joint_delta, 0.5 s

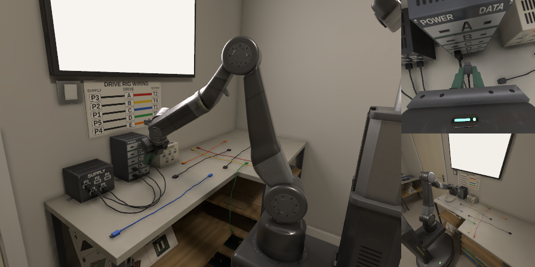R joints -16 28 95 -20 31 36, 616 53 105, 49 -5 -87, -9 -100 0, 19. Torso joints 330. Base. Camera -85 652 459, 56 -79 -25, -81 -59 2

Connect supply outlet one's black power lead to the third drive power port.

R495536438554512406481 B500500500
